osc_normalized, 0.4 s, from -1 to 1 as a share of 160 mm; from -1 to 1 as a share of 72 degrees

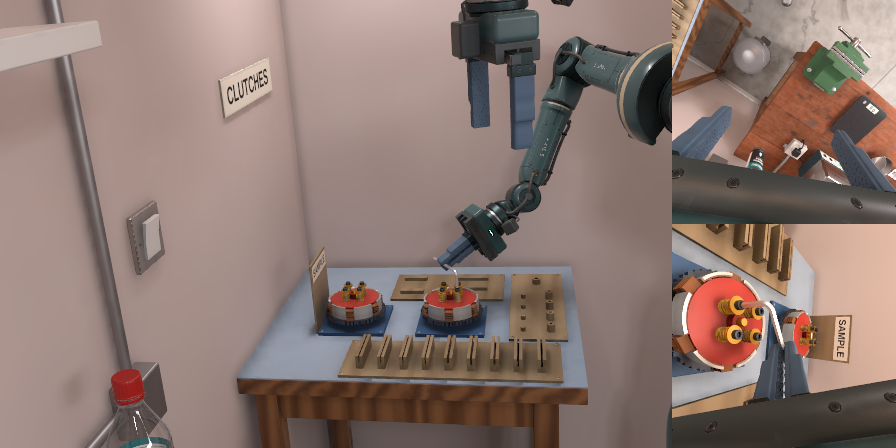R 386 -461 115, 86 10 -51, 50 10 86, 4. L 516 213 537, 0 0 -100, 0 100 0, 110. Base. Camera 823 1022 724, -14 -94 -31, -98 18 -9

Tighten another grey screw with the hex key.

[0.001, 0.002, -0.032, 0.000, 0.000, 0.000, 1.00, 0.000, 0.000, 0.000, 0.000, 0.000, 0.000, -1.00, 0.000, 0.000, 0.000]
